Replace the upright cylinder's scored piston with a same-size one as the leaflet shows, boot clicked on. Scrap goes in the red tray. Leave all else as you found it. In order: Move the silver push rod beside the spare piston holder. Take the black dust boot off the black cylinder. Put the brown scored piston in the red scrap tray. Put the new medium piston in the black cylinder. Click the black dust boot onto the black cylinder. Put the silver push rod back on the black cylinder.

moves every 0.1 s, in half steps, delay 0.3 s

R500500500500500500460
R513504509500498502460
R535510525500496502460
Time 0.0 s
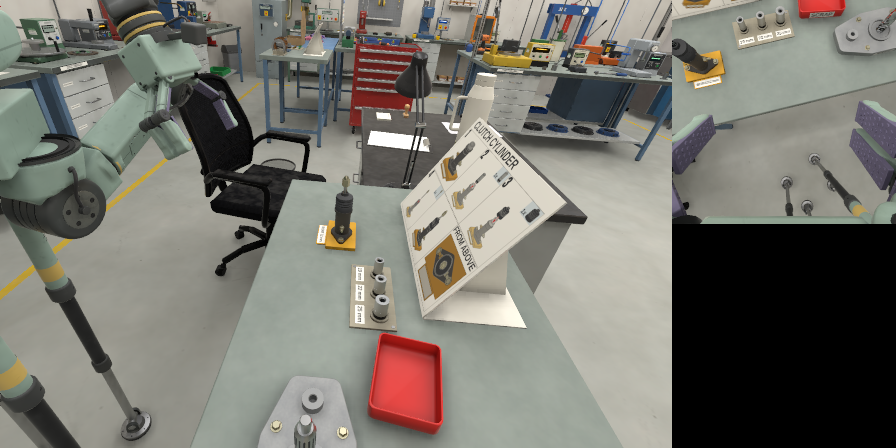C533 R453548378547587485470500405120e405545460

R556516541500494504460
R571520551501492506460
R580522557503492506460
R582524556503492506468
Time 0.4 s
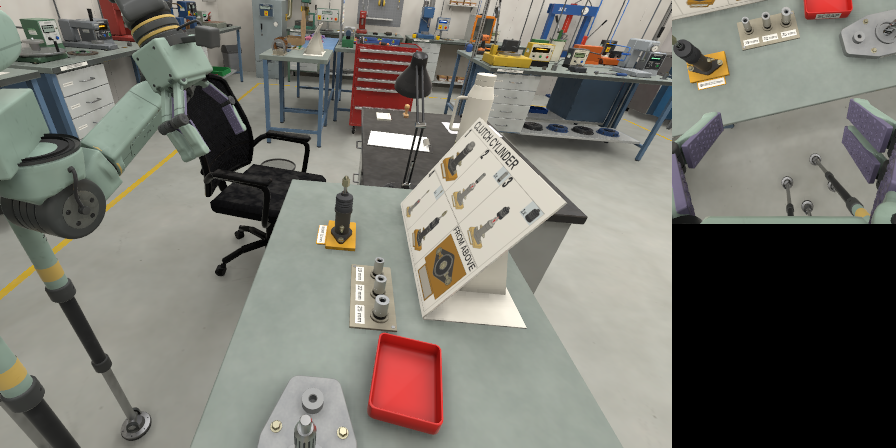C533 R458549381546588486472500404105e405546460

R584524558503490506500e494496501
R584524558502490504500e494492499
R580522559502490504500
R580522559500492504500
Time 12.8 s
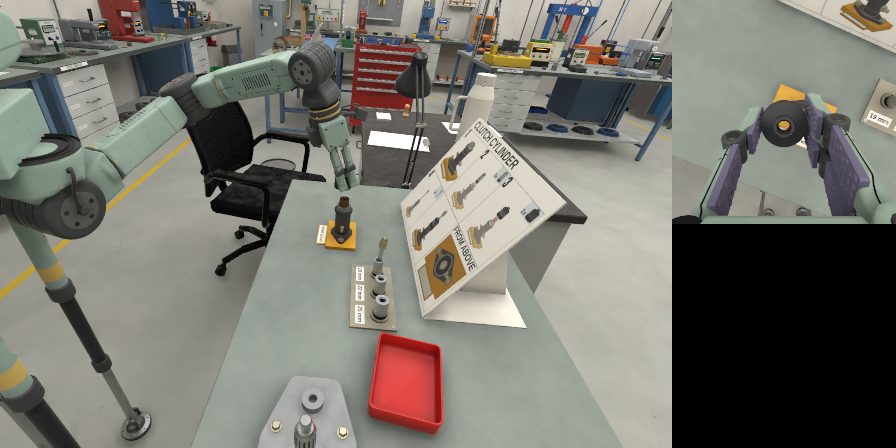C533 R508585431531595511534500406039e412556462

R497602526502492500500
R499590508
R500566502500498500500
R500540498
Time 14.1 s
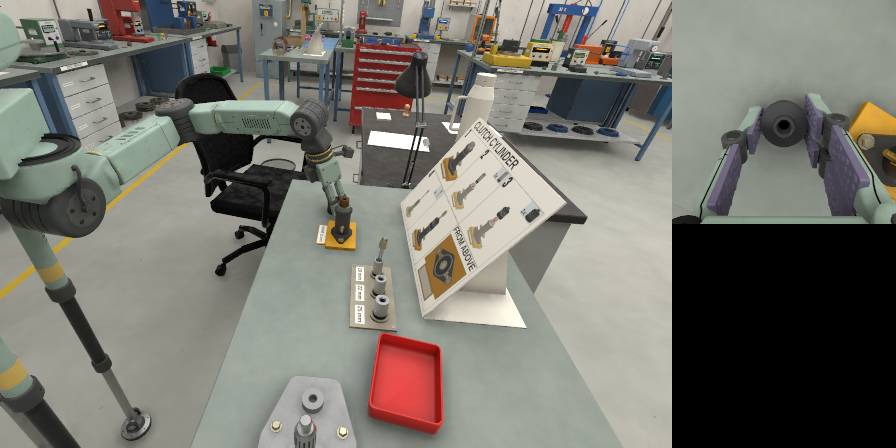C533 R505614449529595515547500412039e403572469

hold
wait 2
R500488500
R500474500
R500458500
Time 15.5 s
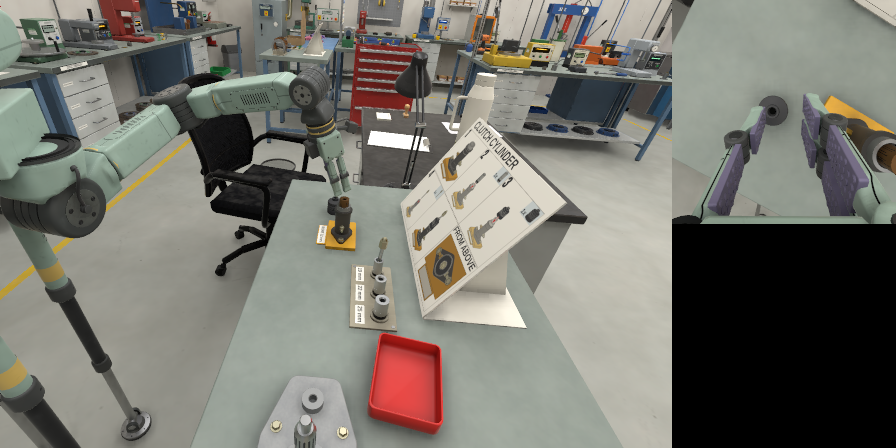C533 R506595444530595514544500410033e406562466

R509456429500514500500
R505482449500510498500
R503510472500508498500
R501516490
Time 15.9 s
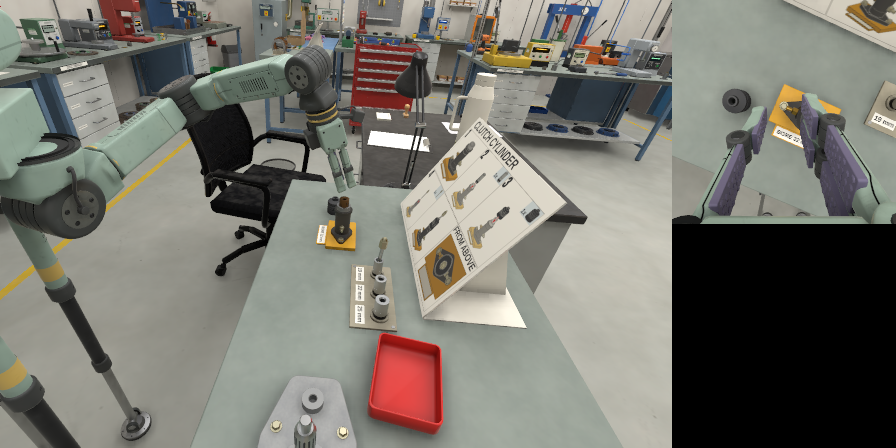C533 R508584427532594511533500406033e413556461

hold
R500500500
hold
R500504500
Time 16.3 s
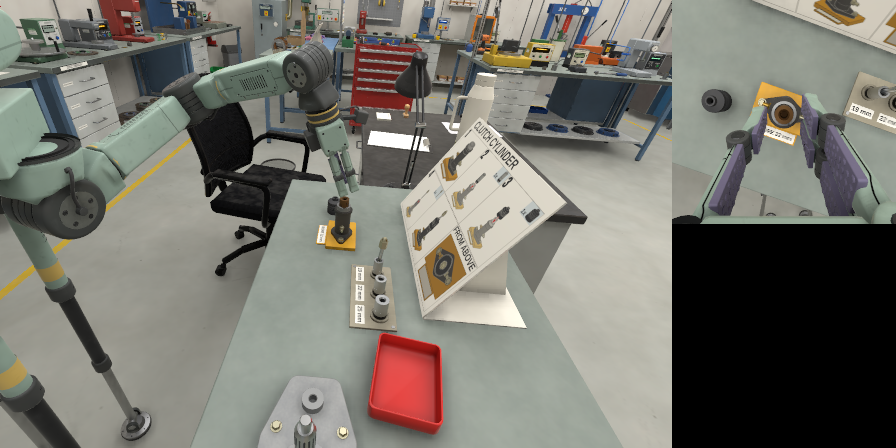C533 R509584420533594510528500404033e416555460

R500516500
R500530502
R500538502
R500536500
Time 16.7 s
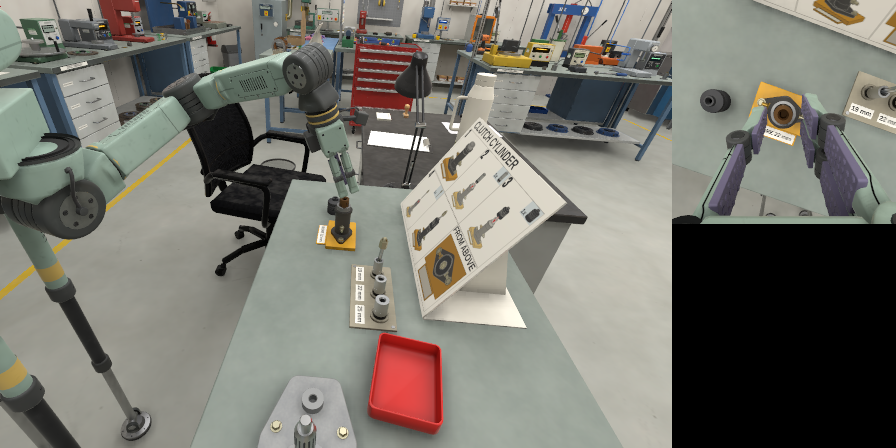C533 R508584420534594510528500404033e416555460

R500524500
R500516500
hold
hold
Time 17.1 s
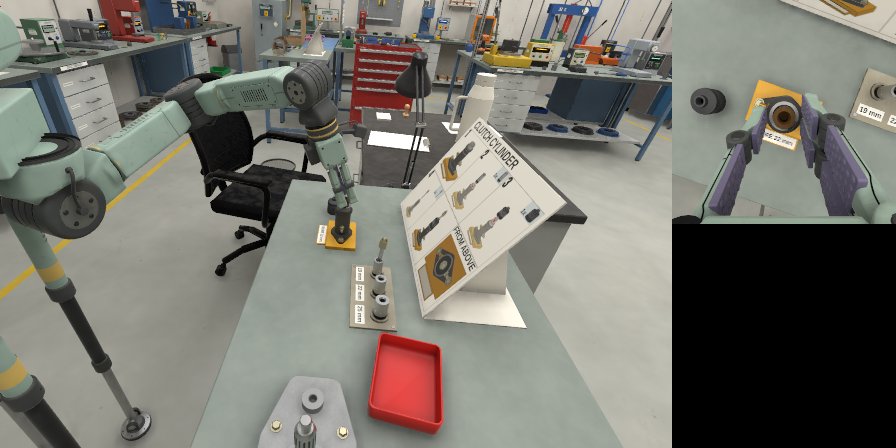C533 R509591420534594510528500404033e415558461

R500500500500500500467
hold
hold
hold
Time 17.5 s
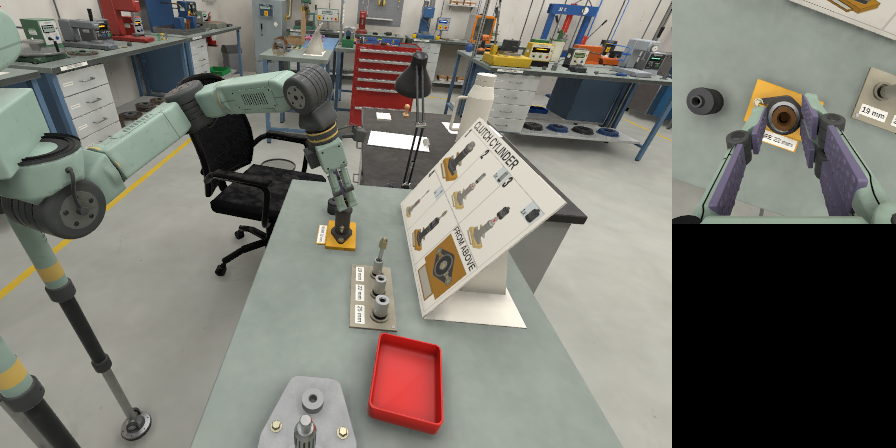C533 R509593420534594510528500404033e415559462

hold
hold
hold
hold
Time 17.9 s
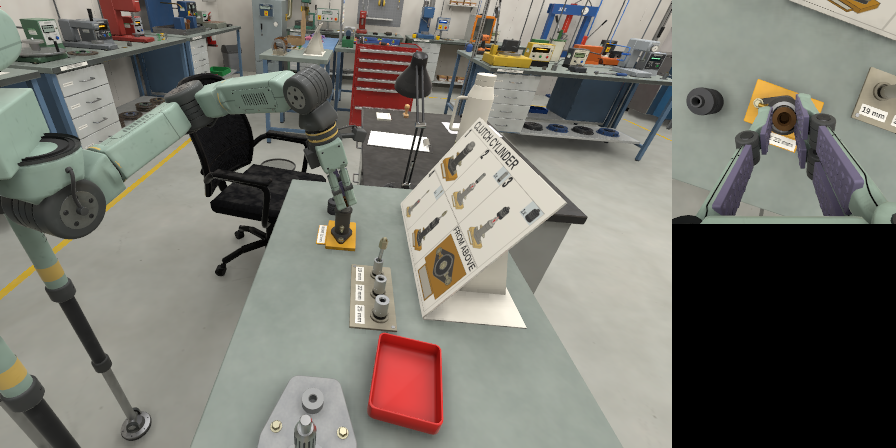C533 R509593420534594510528500404021e415559462

hold
hold
R500490500
R500480500
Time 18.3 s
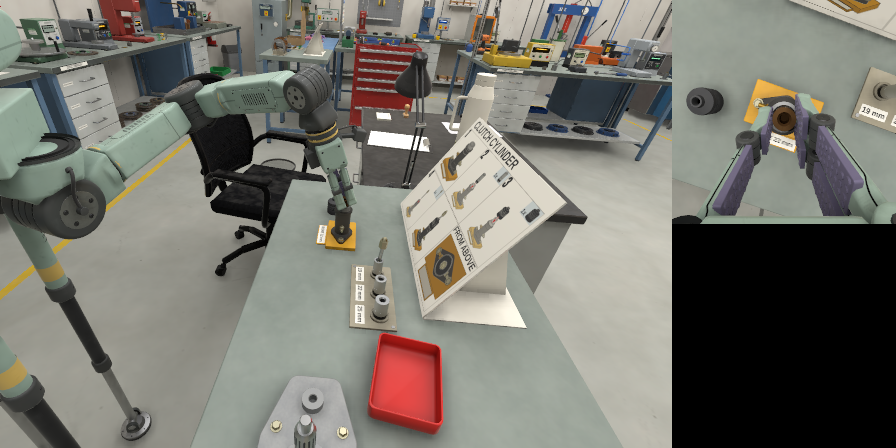C533 R509593420534594509528500404020e415559462

R500466498
R499460494
R505460469500506500500
R512470439500512500500
R520488412500518500500e551492469
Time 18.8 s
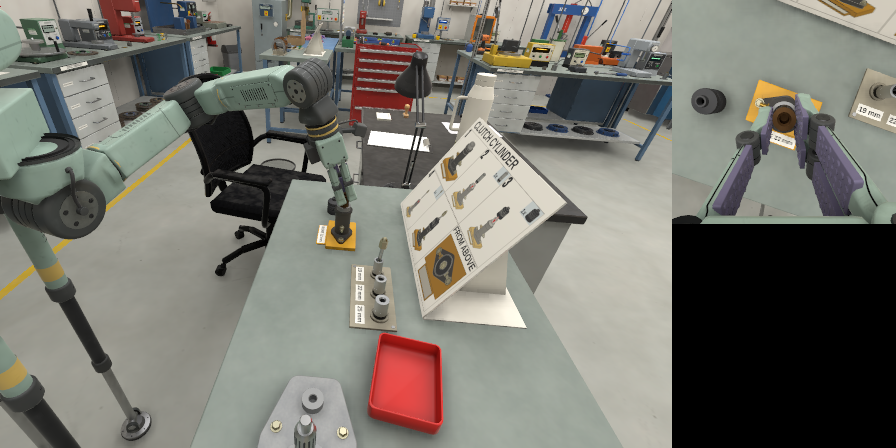C533 R509589420533594509528500404020e415558461

R522502397500520500500e559498464
R521510389500522500500e560500460
R521510387500522500500
R521510389500522500500
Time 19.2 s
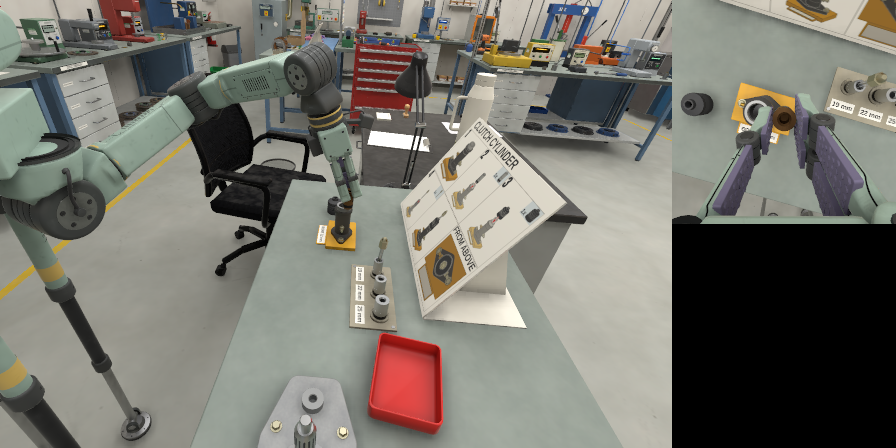C533 R510583411534594508522500403020e422554456

R523510387498522498500
R524510391498522498500
R522510391500522498500
R521510389500522500500
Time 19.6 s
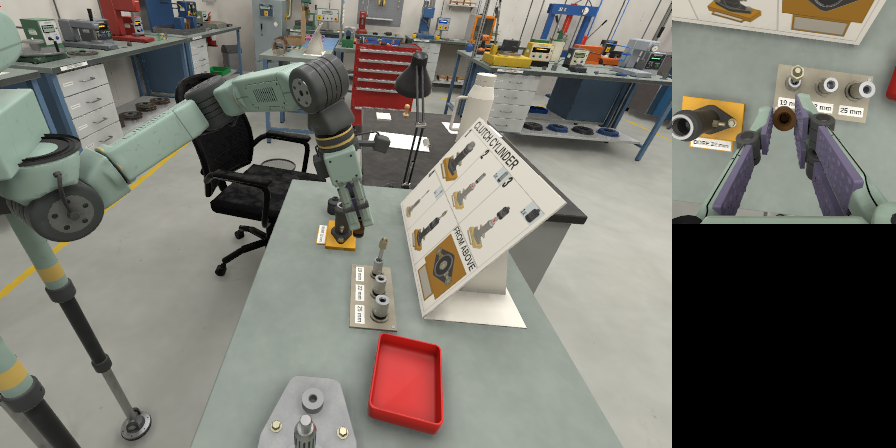C533 R516585385534594502505501400020e435553447

R523510387500522500500
R523510387498522498500
R521510389498522498500
R521510389500522498500e547514421
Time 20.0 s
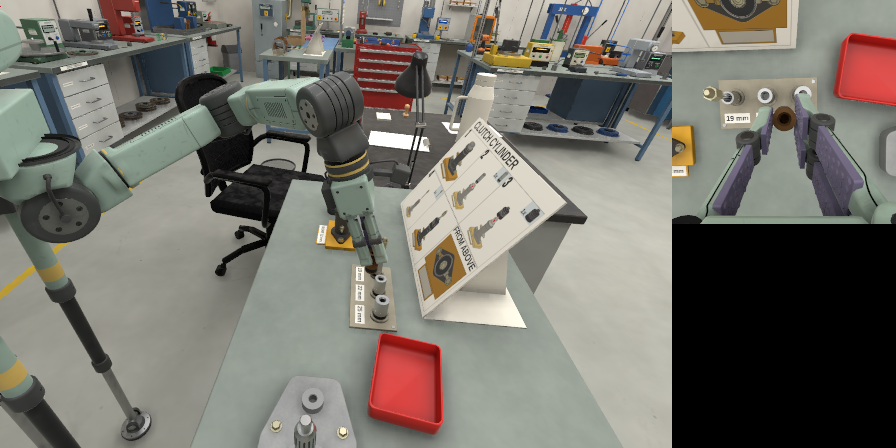C533 R520587362534594497489500401020e446553434

R520514396500520498500
R515526424500516498500
R508534461498510500500
R503524488498504500500
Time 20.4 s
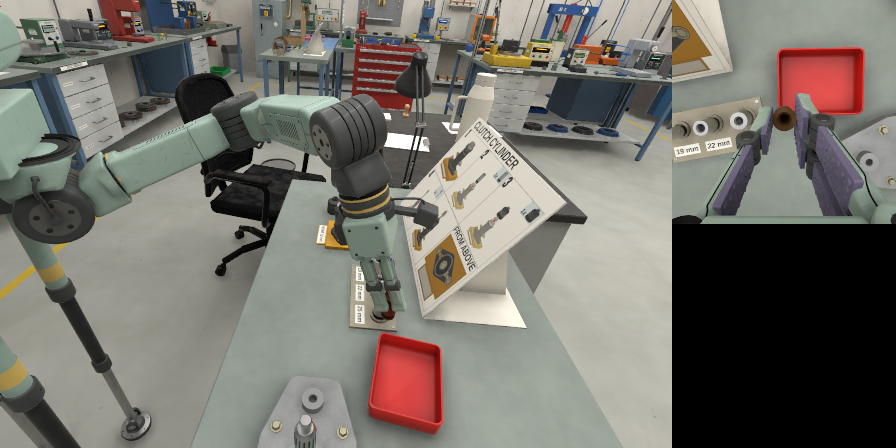C533 R525589339533594491473500404020e457554418

hold
R500500500
hold
R502504500
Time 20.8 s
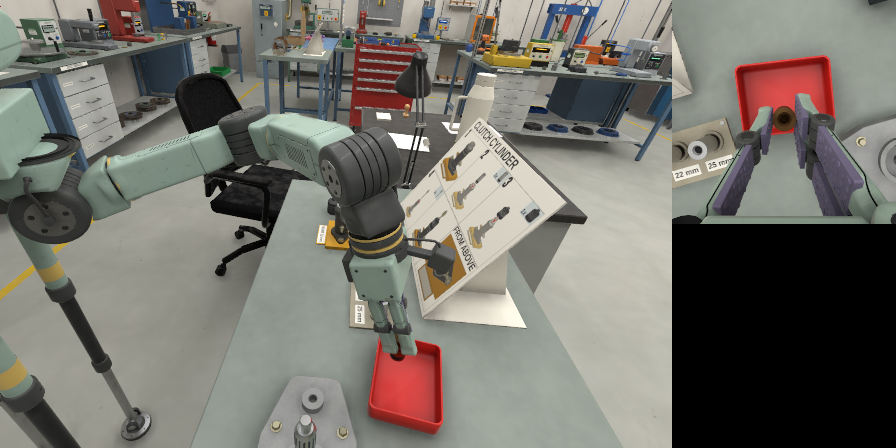C533 R527595328532594488466500406020e461557410

R512524495
R519544490500502500500
R517554490
R506548495
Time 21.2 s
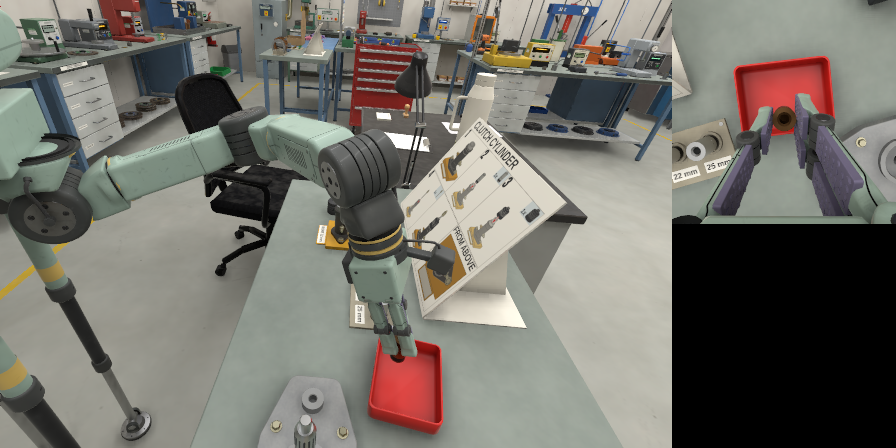C533 R527595328532594488466500406020e461557410

R500536500
R500522500
R500512500
hold
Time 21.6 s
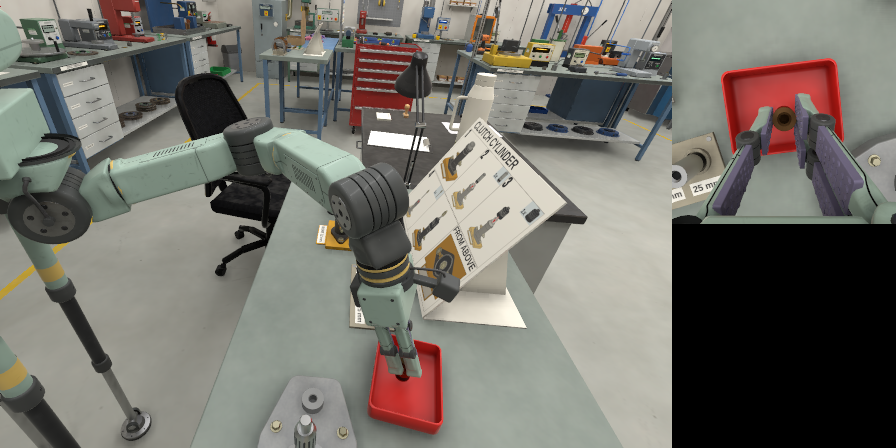C533 R530605326532594488465500406020e463562409

hold
hold
R500500500500500500513
hold
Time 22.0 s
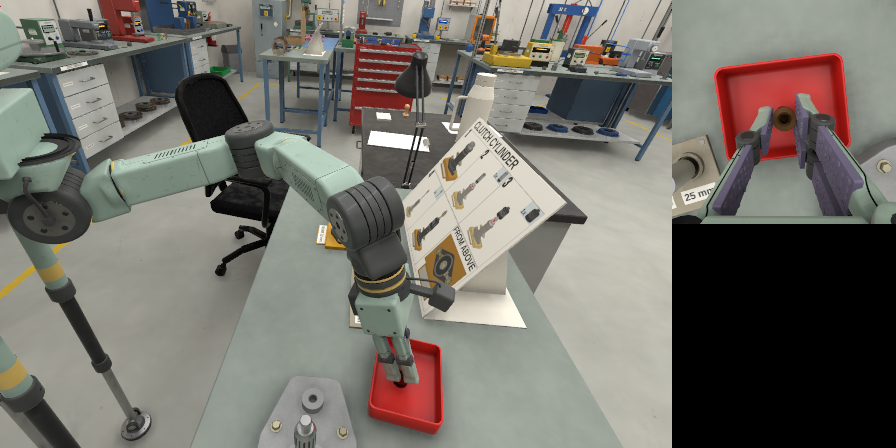C533 R530608326532594488465500406020e463564410

hold
hold
hold
hold
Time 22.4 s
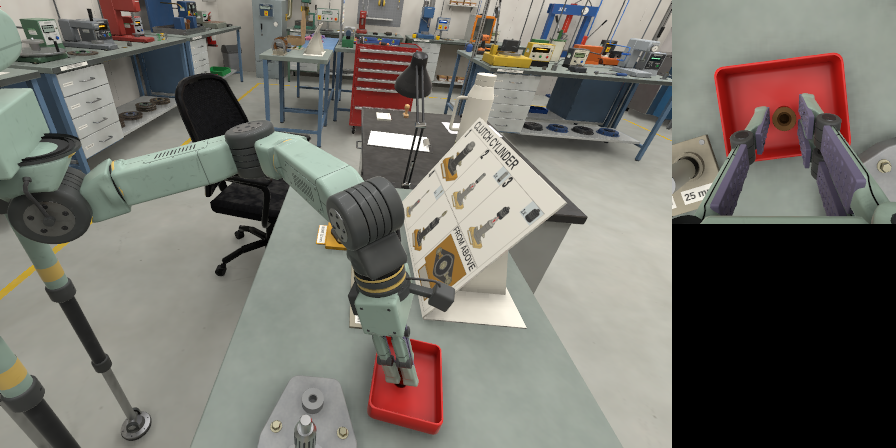C533 R530608326532594488465500406031e463564410

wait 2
R500482500
R498464504500498500500
R497454528500494500500
R495454557500490500500
R494462587500486500500
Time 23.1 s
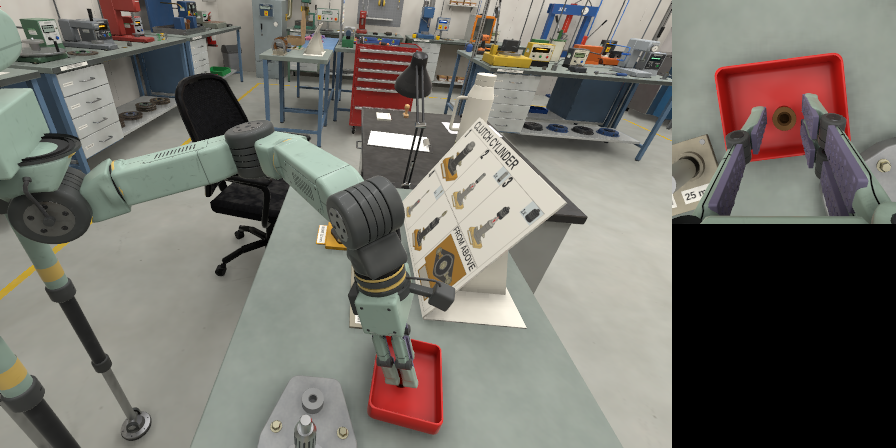C533 R530607326532594488465500406033e463563410

R492472603500482502500
R492478609500480502500
R492478609500480502500
R491478613500480502500
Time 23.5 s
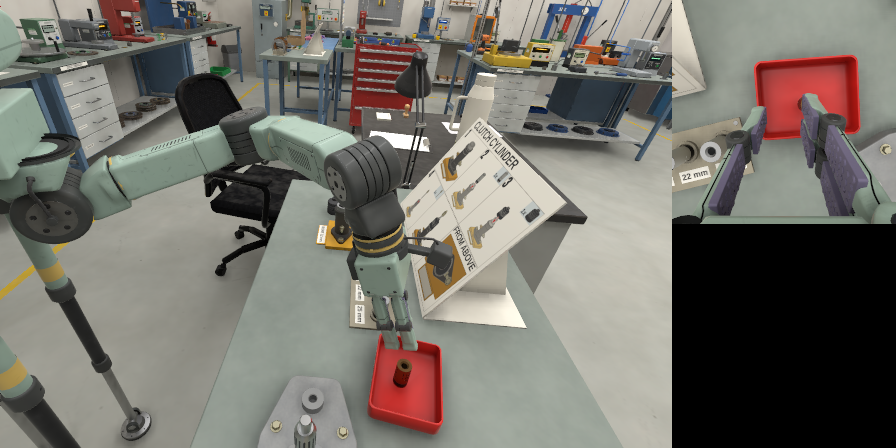C533 R529598337534594490471500404033e459558417

R490484605502482502500
R493502577502486502500e472508541
R496522545500490502500
R500524518
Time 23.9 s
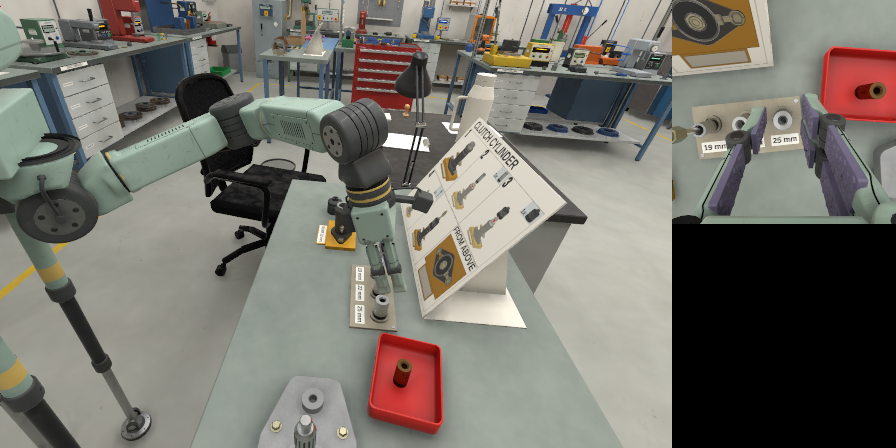C533 R528593357534594494484499401033e450556431

R501510506
hold
hold
R500528498
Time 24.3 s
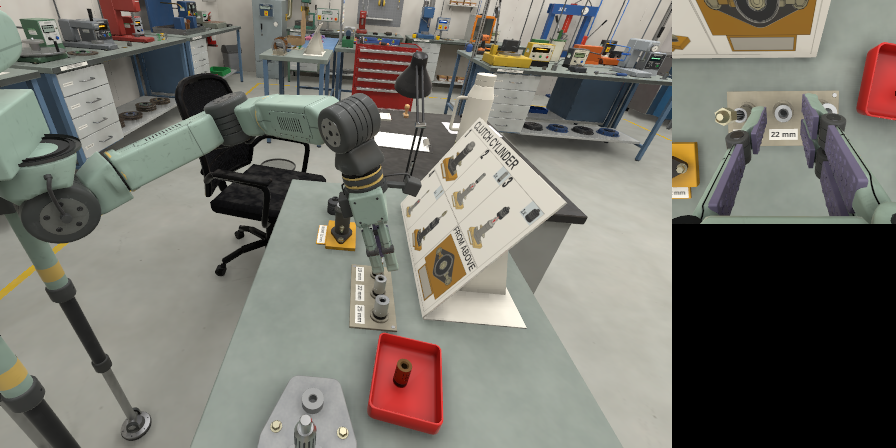C533 R526595372533594497493499400033e446558438

R498552498
R500558500
R500544500
R500528500
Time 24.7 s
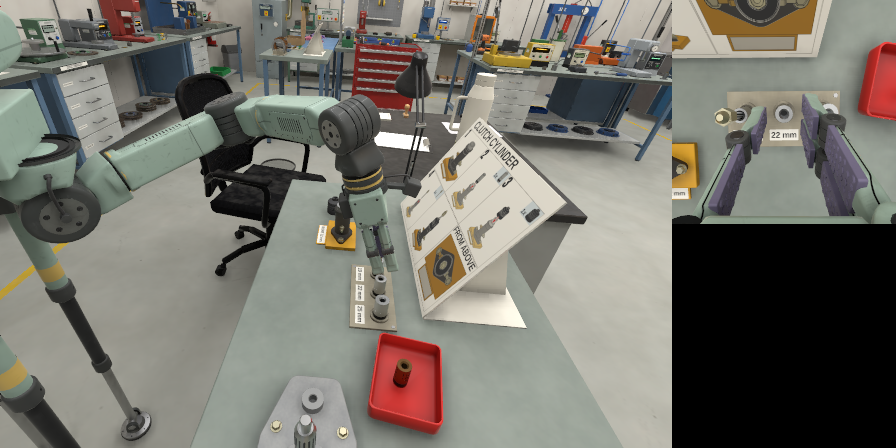C533 R526597372533594497493499400033e446559438

R500518500
hold
hold
hold
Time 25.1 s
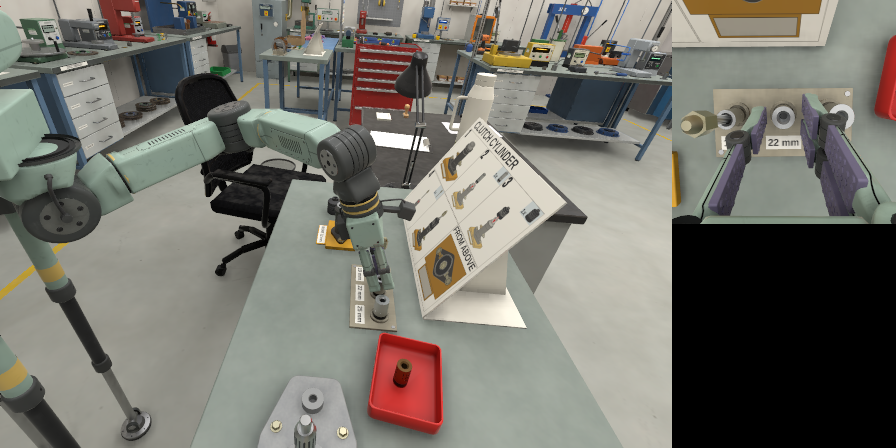C533 R526607372533594497493500400033e446563439

R500500500500500500467
hold
hold
hold
hold
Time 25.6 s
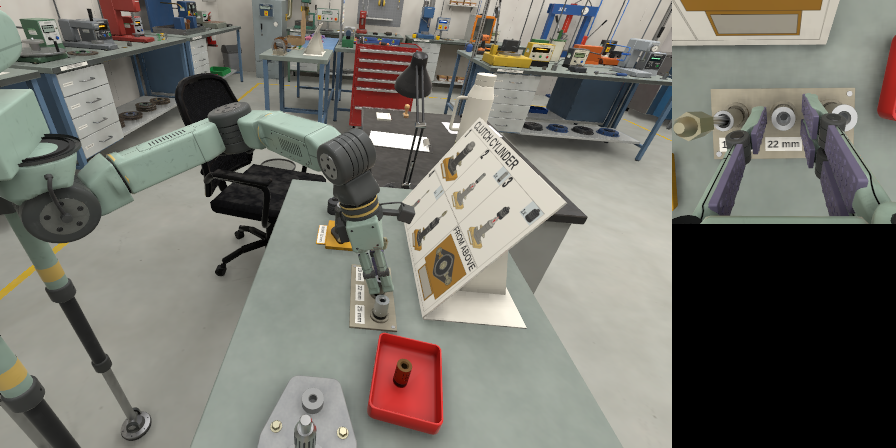C533 R526608372533594497493499400033e446564440

hold
hold
hold
hold
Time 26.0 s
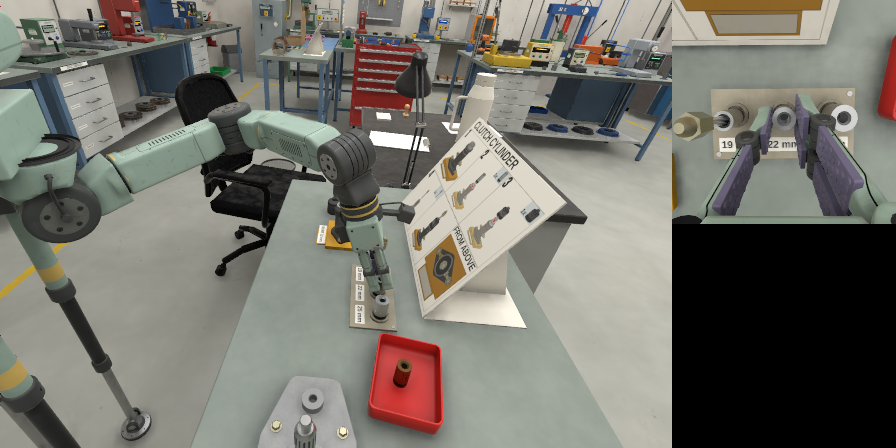C533 R526608372533594497493500400021e446564440

hold
R500488500
R498472500
R498446500
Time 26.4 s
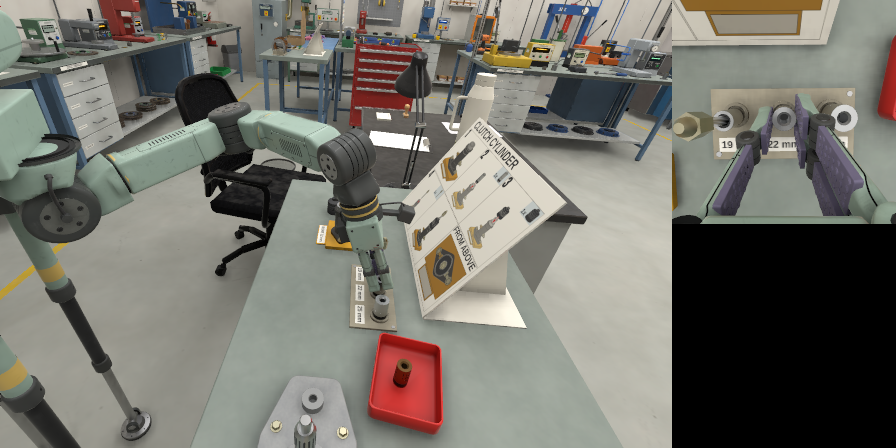C533 R526608372533594497493499400020e446564440

R500426502
R499404508502498500500
R494396521502496500500
R483412548500490500500
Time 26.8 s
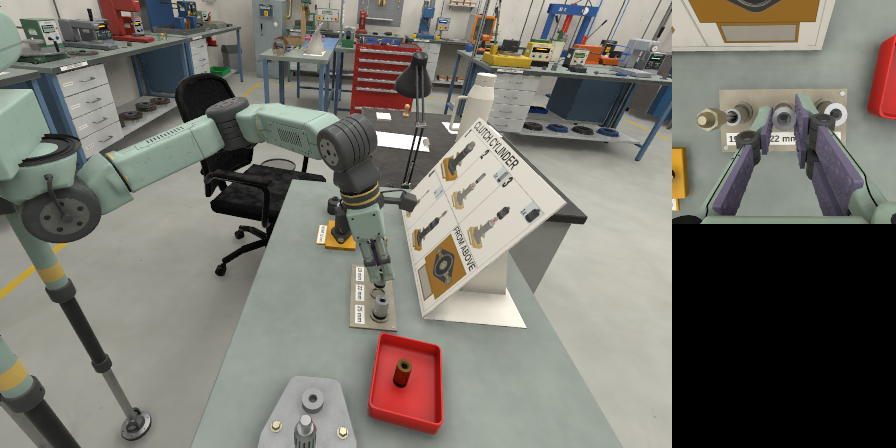C533 R526602372533594497493499400020e446561439

R471438579500484500500
R465470600500480500500
R462488608500478500500e439504558
R460500608500476502500
